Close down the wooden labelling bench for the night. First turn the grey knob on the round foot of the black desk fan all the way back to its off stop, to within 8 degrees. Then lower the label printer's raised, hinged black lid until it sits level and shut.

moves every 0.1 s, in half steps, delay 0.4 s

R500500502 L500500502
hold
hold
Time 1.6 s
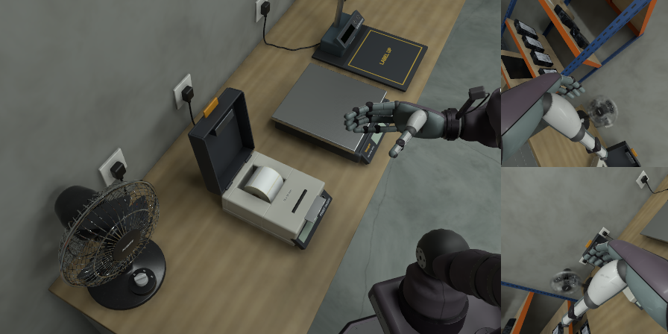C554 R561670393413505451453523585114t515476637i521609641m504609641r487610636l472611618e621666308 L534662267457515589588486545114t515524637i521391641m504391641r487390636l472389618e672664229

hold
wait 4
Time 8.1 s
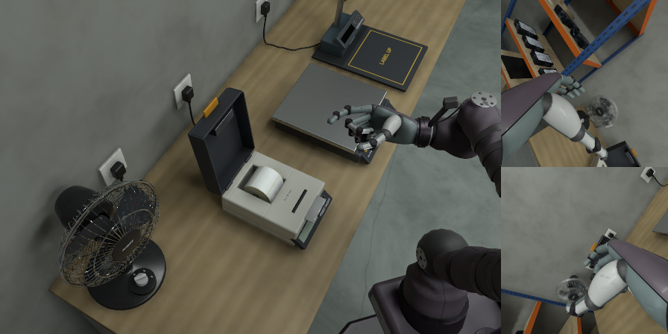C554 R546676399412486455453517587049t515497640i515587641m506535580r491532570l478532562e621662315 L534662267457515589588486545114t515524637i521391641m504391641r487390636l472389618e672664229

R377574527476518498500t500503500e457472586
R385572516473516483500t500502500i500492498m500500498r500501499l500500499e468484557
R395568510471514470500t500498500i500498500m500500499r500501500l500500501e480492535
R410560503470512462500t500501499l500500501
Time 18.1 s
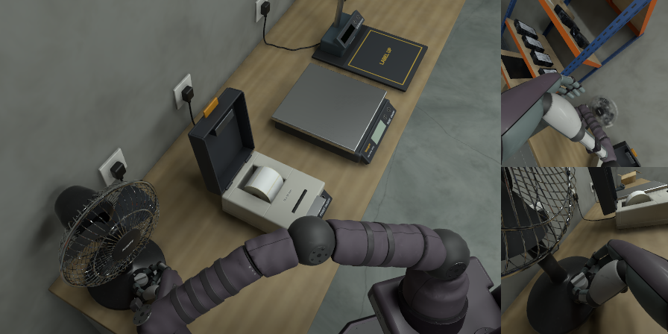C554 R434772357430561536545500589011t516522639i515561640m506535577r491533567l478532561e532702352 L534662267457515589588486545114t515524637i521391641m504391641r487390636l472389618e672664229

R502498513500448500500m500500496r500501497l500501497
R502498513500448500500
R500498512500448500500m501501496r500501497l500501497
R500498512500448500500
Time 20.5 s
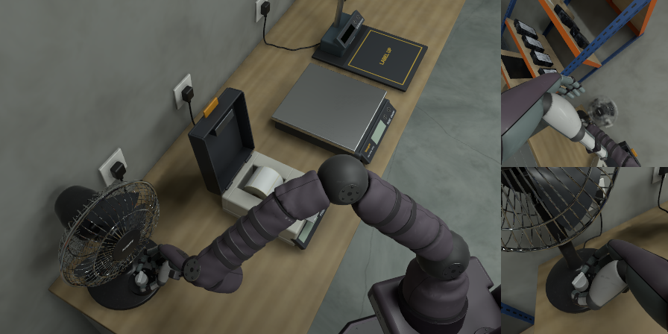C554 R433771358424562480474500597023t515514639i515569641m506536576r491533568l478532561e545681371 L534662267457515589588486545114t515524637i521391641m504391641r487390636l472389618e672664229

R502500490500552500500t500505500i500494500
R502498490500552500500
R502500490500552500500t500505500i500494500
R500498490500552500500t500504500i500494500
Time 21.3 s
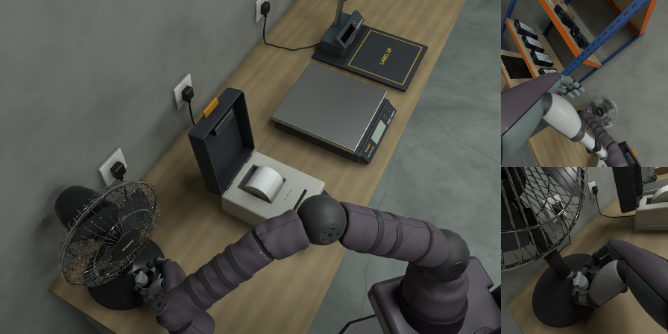C554 R434771357425562525532500595014t515519639i515562641m507535579r491532570l478532562e535695355 L534662267457515589588486545114t515524637i521391641m504391641r487390636l472389618e672664229

R502498500500500500500t502520495i503479491
R504498503500486500500t501517496i502482493m500500496r500500496l500501497
R505498505500468500500t502518496i503480492m500500496r500501496l500501497
R505496509500456500500t501519495i502479491m500500496l500501497
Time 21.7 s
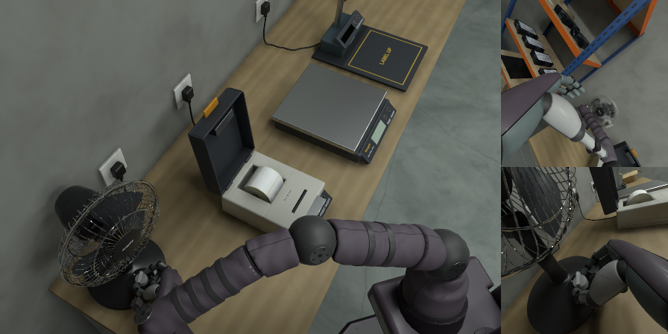C554 R434772357430561537547500588013t515520639i515561641m507536578r491532569l478532561e532702351 L534662267457515589588486545114t515524637i521391641m504391641r487390636l472389618e672664229

R505496509500450500500m500500496r500501497l500501497
R505496509500448500500m500500496r500501497l500501497
R505496509500448500500
R503496509500448500500t501521495m500501496r500501497l500501497
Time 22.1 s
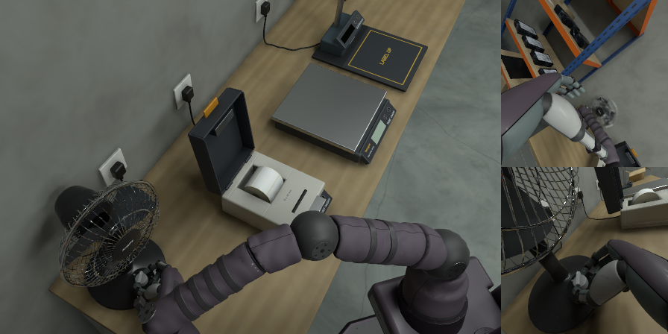C554 R434772357426561528535500594012t516521639i516560640m507536573r491533563l478533557e534697354 L534662267457515589588486545114t515524637i521391641m504391641r487390636l472389618e672664229

R503496509498448500500i503479492
R503496509498448500500t501522494i503478491r500501498l500501498
R502496511500448500500m500501499r500502499
R500496510500448500500
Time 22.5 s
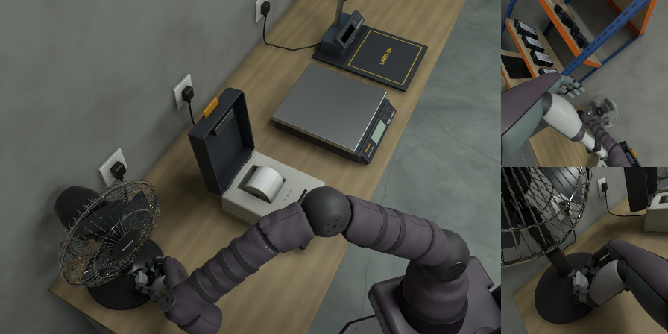C554 R434772357421561506508500600012t516521639i515560640m507536568r491534560l477534554e540687362 L534662267457515589588486545114t515524637i521391641m504391641r487390636l472389618e672664229

R500496510500448500500
R498496510500448500500
R498496510500448500500
R498496510500448500500e516494547
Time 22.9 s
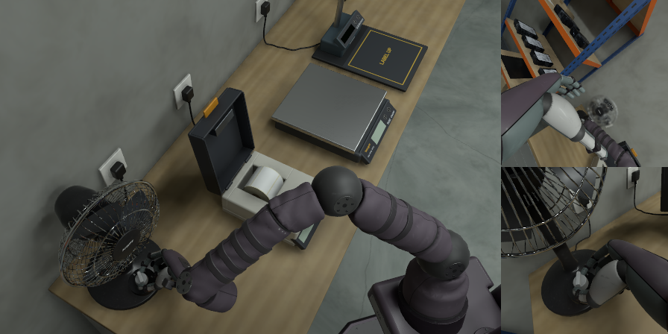C554 R433772358423561483479500598012t515521639i516560640m507537566r491536558l477535552e545681369 L534662267457515589588486545114t515524637i521391641m504391641r487390636l472389618e672664229

R499498508500448502500
R497498508500448502500
R497498508497452504500t502517496i502483493
R499498506497462504500t500506499i500494498
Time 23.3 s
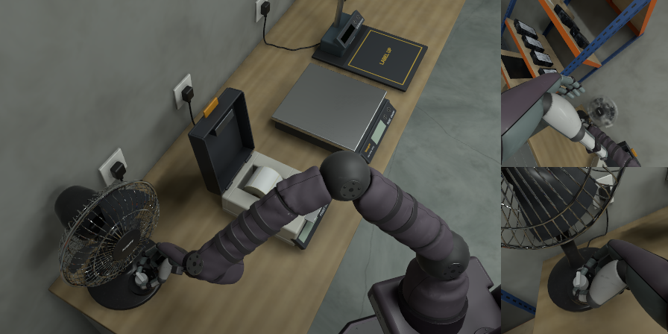C554 R433772358431561462452500588012t515521639i516560640m507537566r491536558l477535552e548679376 L534662267457515589588486545114t515524637i521391641m504391641r487390636l472389618e672664229

R499496504498476502500t499499500i500502501
R502496500500488502500t498498500i500504501
Rt498496499i500505500
Rt499494500i500507500m500498506r500498505l500498505
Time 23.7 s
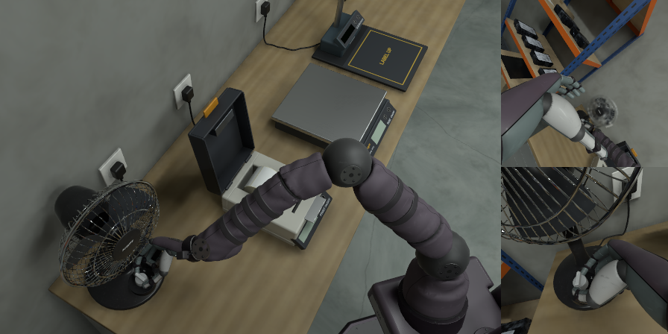C554 R433772358443560445431500572013t517520640i516560640m507537566r491536558l477535552e550680385 L534662268457515589588486545114t515524637i521391641m504391641r487390636l472389618e672664229

Rt500496500m500499507r500496508
Rt500499500m500499507r500496508l500499507
Ri500501500m500500507r500499506l500499506
Rm500499507r500500504l500499505
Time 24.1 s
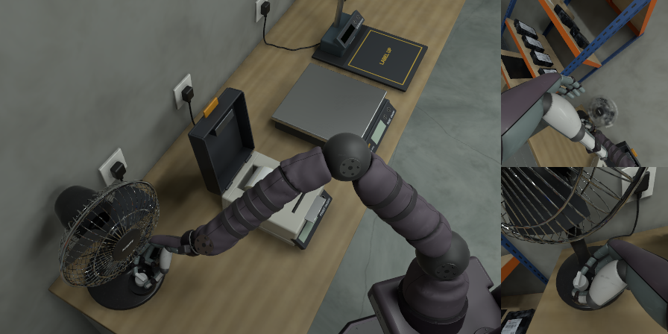C554 R433772358445560442427500568020t515516639i515566640m507537567r491536559l478535553e550681387 L534662267457515589588486545114t515524637i521391641m504391641r487390636l472389618e672664229

Rr500500503
hold
Rl500499501
hold
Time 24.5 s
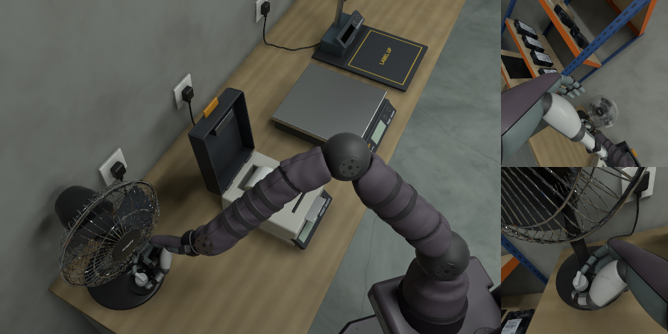C554 R433772358445560442427500569022t515515639i515569641m507535577r491533568l478532561e550681387 L534662267457515589588486545114t515524637i521391641m504391641r487390636l472389618e672664229

hold
hold
hold
hold
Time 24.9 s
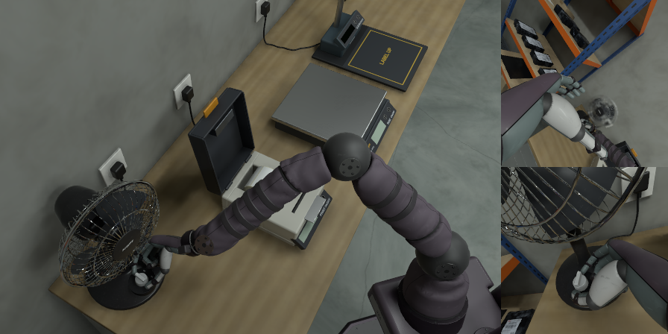C554 R433772358445560442427500569022t515515639i515569641m507535579r491532570l478531563e550681387 L534662267457515589588486545114t515524637i521391641m504391641r487390636l472389618e672664229

hold
hold
hold
hold
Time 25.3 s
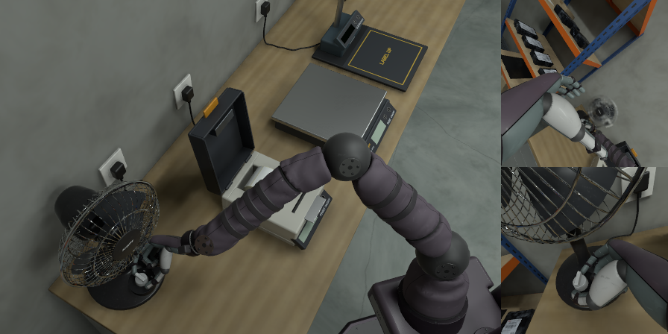C554 R433772358445560442427500569022t515515639i515569641m507535579r491532570l478531563e550681387 L534662267457515589588486545114t515524637i521391641m504391641r487390636l472389618e672664229

hold
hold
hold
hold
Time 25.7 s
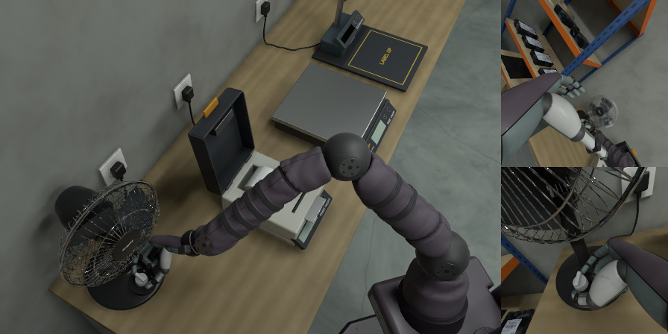C554 R433772358445560442427500569022t515515639i515569641m507535579r491532570l478531563e550681387 L534662267457515589588486545114t515524637i521391641m504391641r487390636l472389618e672664229

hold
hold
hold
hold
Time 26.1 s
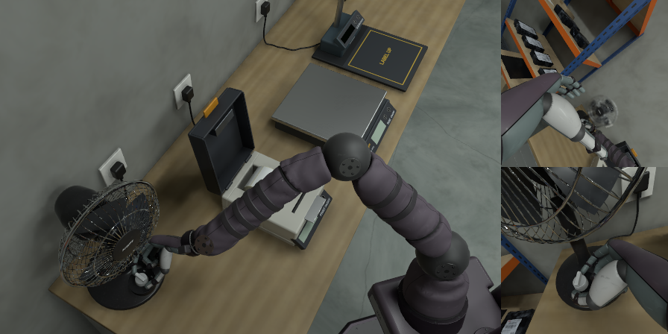C554 R433772358445560442427500569022t515515639i515569641m507535579r491532570l478531563e550681387 L534662267457515589588486545114t515524637i521391641m504391641r487390636l472389618e672664229

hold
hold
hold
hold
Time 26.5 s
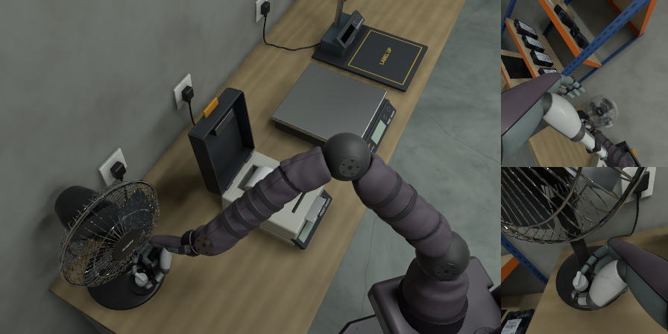C554 R433772358445560442427500569022t515515639i515569641m507535579r491532570l478531563e550681387 L534662267457515589588486545114t515524637i521391641m504391641r487390636l472389618e672664229

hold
R518484511t500498501i500502500
R539470523
R564450542504502499500t500498500
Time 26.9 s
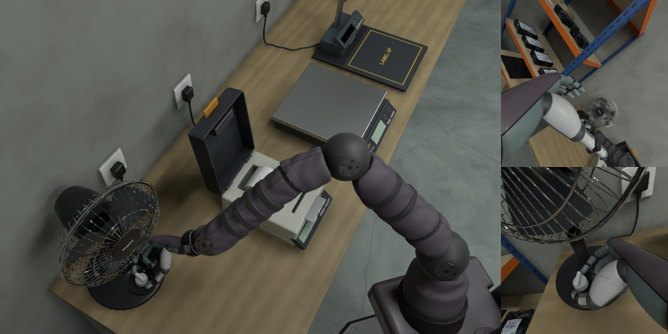C554 R433772358445560442427500569022t515515639i515569641m507535579r491532570l478531563e550681387 L534662267457515589588486545114t515524637i521391641m504391641r487390636l472389618e672664229

R584440553509506495500t500495500i500505500
R596434564514512492500t500483500i500517500
R602436569518514491500t500483500
R603438573522518488500
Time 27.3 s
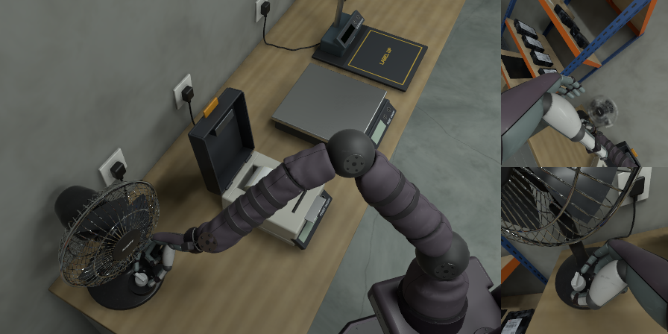C554 R437768361445560442427500569025t515513640i515571641m507535579r491532570l478531563e554677389 L534662267457515589588486545114t515524637i521391641m504391641r487390636l472389618e672664229

R603440575524518488500
R601436573524520488500
R599434572524518488500
R595428570526516488500
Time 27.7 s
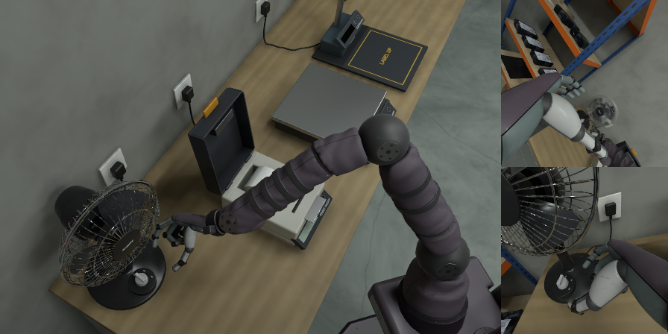C554 R453759372444567452432496574050t515496640i515587641m507535579r491532570l478531563e570665387 L534662267457515589588486545114t515524637i521391641m504391641r487390636l472389618e672664229

R591422569528514489500
R586414566528512491500
R580406563528508493500
R570398563528506493500
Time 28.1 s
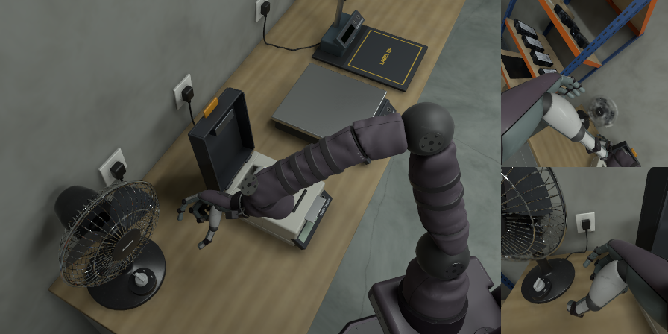C554 R468749384443576468441489580051t515496640i515588641m507535579r491532570l478531563e588657388 L534662267457515589588486545114t515524637i521391641m504391641r487390636l472389618e672664229

R564394562526502492500
R558392565524502492500
R553392568522498492500
R546392573522496492500
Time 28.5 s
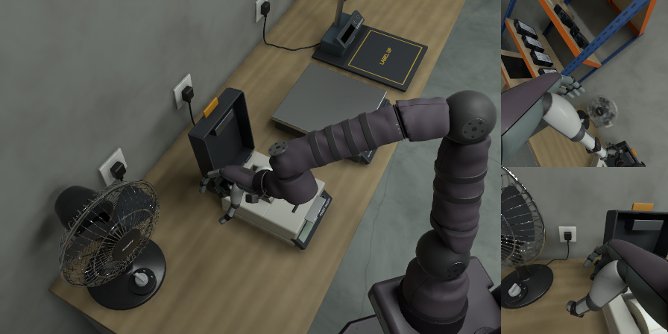C554 R481735395445582484445479581051t515495640i515588641m507535579r491532570l478531563e607655393 L534662267457515589588486545114t515524637i521391641m504391641r487390636l472389618e672664229

R539392576522494490500
R530396582525488486500
R519404587529484483500
R505422586532478481500
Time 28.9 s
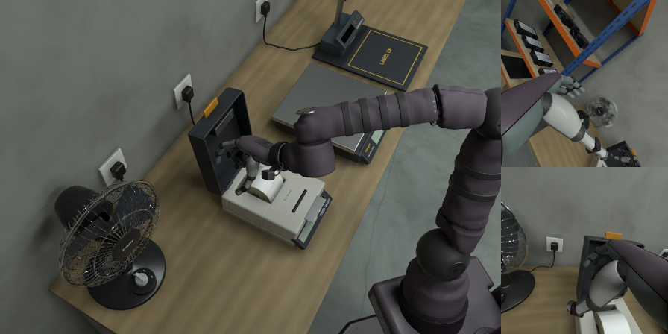C554 R490718407449586495444471577051t515495640i515588641m507535579r491532570l478531563e622656396 L534662267457515589588486545114t515524637i521391641m504391641r487390636l472389618e672664229

R494442582534474480500
R478458577536472480500e469504515
R466468575536472480500
R451480571529476485500
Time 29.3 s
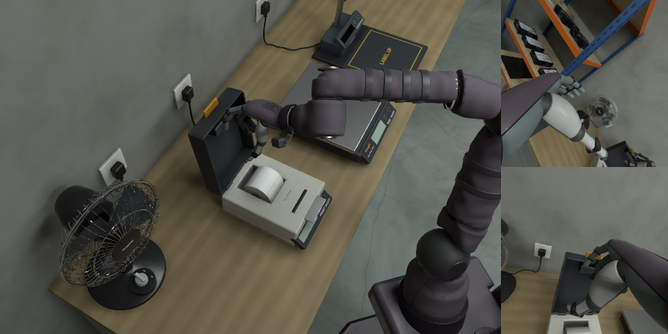C554 R494702421457590504436466568051t515495640i515588641m507535579r491532570l478531563e627659400 L534662268457515589588486545114t515524637i521391641m504391641r487390636l472389618e672664229

R438488564520482489500
R436498554513490494500e428498504
R444500539e437500501
R464500522
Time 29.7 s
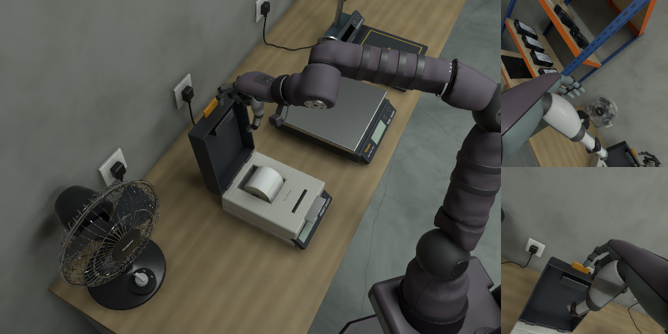C554 R490697433466593515422463551051t515495640i515588641m507535579r491532570l478531563e621659402 L534662268457515589588486545114t515524637i521391641m504391641r487390636l472389618e672664229

hold
hold
R500498500
hold
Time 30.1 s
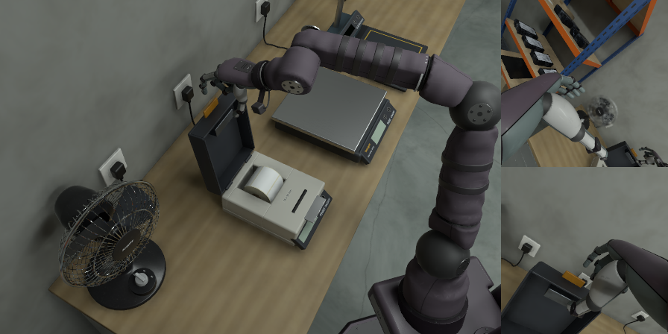C554 R481697441468593518419463546051t515495640i515588641m507535579r491532570l478531563e610659402 L534662268457515589588486545114t515524637i521391641m504391641r487390636l472389618e672664229

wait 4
R502500498
hold
hold
R502498498
hold
hold
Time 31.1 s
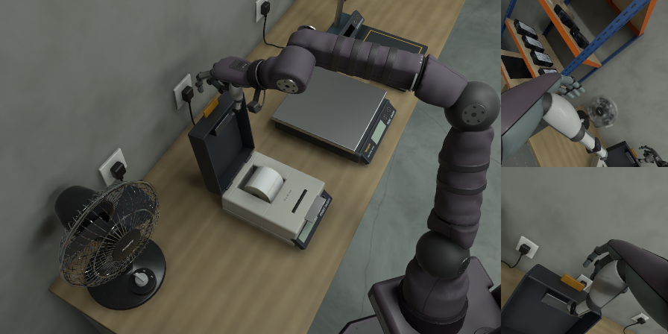C554 R480697441467593518419462546051t515495640i515588641m507535579r491532570l478531563e609659402 L534662268457515589588486545114t515524637i521391641m504391641r487390636l472389618e672664229

R496512501495500493500t500503500i500497500
R491528503493500484500t500507501i500493500m500500498r500500498l500501498e468500498
R491550503489500480500t500502500i500498500m499500500r500500501l500501500e460502499
R494564501489500480500t500499500i499502500r500500501e465504504
R505568497l500500501e484508511
R514560492495500491500t500499500i500501500m500500501e504512523
R532532481497500493500t500501500e528520537
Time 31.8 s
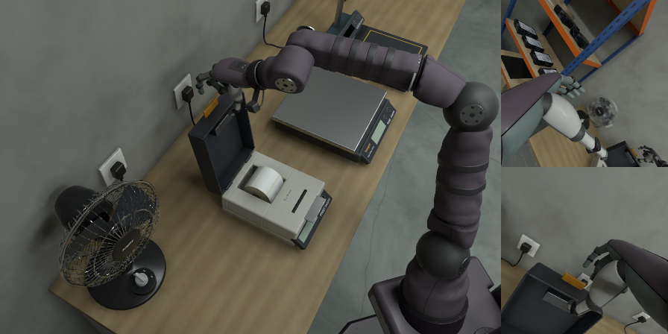C554 R480700442472595516418467547044t515500640i515583641m507535579r491532569l478532562e606659402 L534662268457515589588486545114t515524637i521391641m504391641r487390636l472389618e672664229

R549502474495500493500t500501500
R565478465494500489500t500504500i500496499m500500499r500500499l500500499
R576468463492500486500t500507500i500490499m500500496r500500496l500500497
R581470457493500484500t500509500i500487499
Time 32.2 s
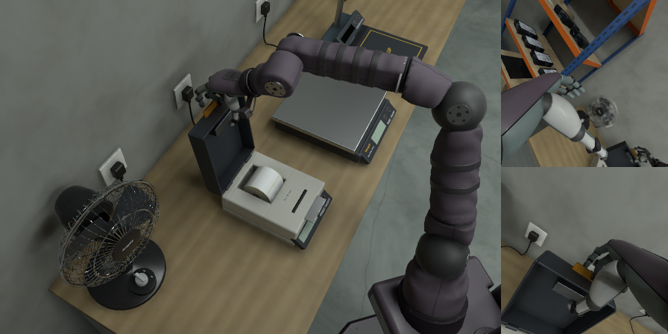C554 R481710441479597512416476548048t515497640i515586641m506535580r491532570l478532563e605661405 L534662268457515589588486545114t515524637i521391641m504391641r487390636l472389618e672664229

R585476456492500486500t500504500i500492500m500500496r500500496l500501497
R581482455494500489500t500504500i500494500m501500496r500501496l500501497
R576490459495500491500t500499500i501500500m501500496l500501497
R567498463t500502500i500497499m500500496r500501497l500501497
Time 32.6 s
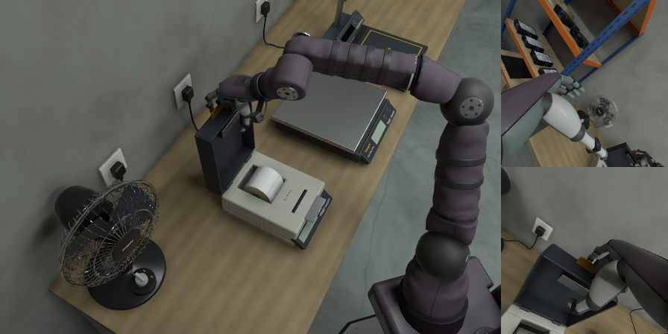C554 R490708435484598509414482548041t515503640i515584640m506535577r491532568l478532561e614664410 L534662268457515589588486545114t515524637i521391641m504391641r487390636l472389618e672664229

R557506467500500498500t500498500i500501500m500500496r500501497l500501497
R547510474t500502500i500498500m500500496r500501497l500501497
R540512479502502502500t500506500i500493500m500501496r500501497l500501497
R536512482502506502500t500509499i500490499r500501497
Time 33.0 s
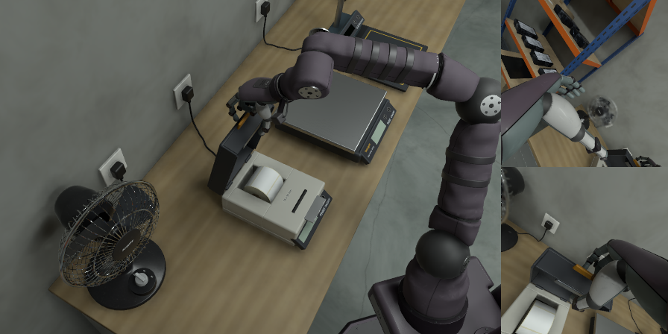C554 R503706428490599506414488549035t515507640i515578640m507535573r491533563l478533557e623667413 L534662268457515589588486545114t515524637i521391641m504391641r487390636l472389618e672664229

R536514482501508504500t500505499i500495499m500501498r500501498l499501498
R536514482501512504500t500507499i500493499m500502499r500502498
R536516482503514505500t500503500i500497500m500501499
R540518481505516507500t500505500i500494500
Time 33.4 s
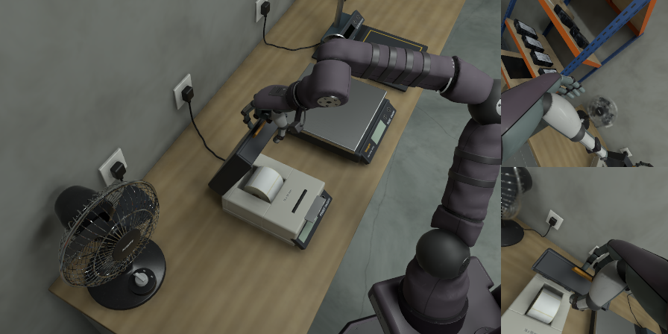C554 R511707424489599506414488549030t515510640i515574640m507536567r491534560l477535553e630669414 L534662268457515589588486545114t515524637i521391641m504391641r487390636l472389618e672664229

R543524477507518507500t500504500i500496500
R551532474508522512500t500497500i500503501m500498510r500497509l501497508
R555542473510526514500t500494501i500507502
R560552472513530517500
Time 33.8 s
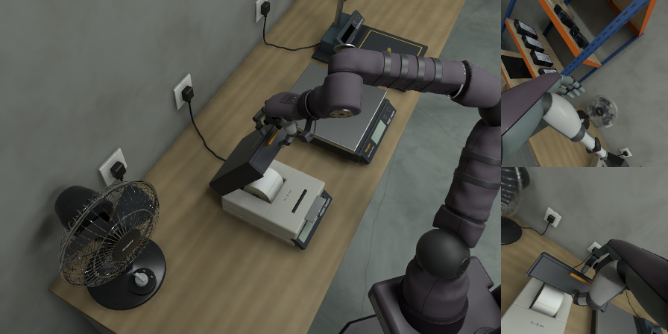C554 R516710422487599508418485555020t515517639i515566639m507537566r491536557l477535552e636670413 L534662268457515589588486545114t515524637i521391641m504391641r487390636l472389618e672664229

R562560470515534517500t500494500i500506500m500500507r500498506l500499505
R560568472518536515500t500497500i500503500
R557572474518538513500t500496500i500504500
R550574478518538513500t500497500i500503500r500500501
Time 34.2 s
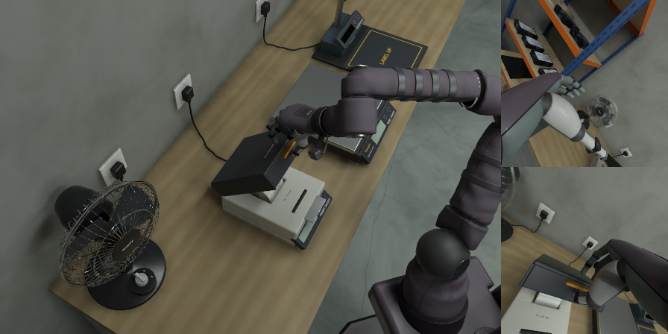C554 R524715418482597515426477563023t515514640i515569641m507535575r491534565l477533559e645670409 L534662268457515589588486545114t515524637i521391641m504391641r487390636l472389618e672664229

R544574481516536511500t501494500i500505500
R537574484515534509500
R533574487515530509500t501494499i500504500
R526568490513526506500
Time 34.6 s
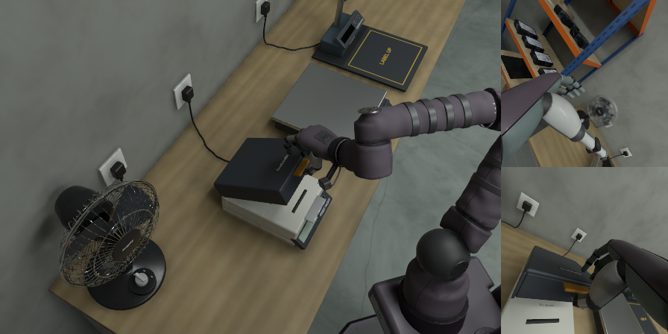C554 R533726414478593528442464574030t515509640i515574641m507535580r491532570l477532563e648667402 L534662267457515589588486545114t515524637i521391641m504391641r487390636l472389618e672664229

R521562494513524506500t501495499i500503500
R515554495510520504500
R511546496508514503500i500502500
R509538497506510503500t501501501
